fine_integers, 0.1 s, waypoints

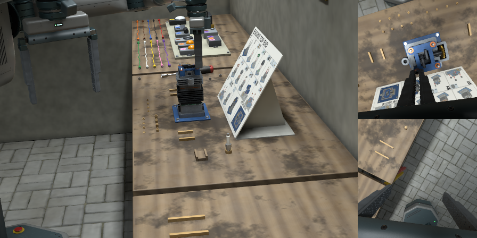R 732 -405 348, 0 1 -100, -64 -77 0, 128. L 700 372 193, 0 0 -100, -39 92 0, 9. Base. Camera 1492 -1370 734, -42 83 -36, 90 43 -6
73178,-40455,34822,-29471,10743,41,12800,70033,37226,19265,6229,-30758,44,918,0,0,0

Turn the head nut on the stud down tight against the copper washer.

73206,-40426,34813,-29536,10619,32,12800,70038,36901,19250,-1630,-31319,28,12,46,59,3
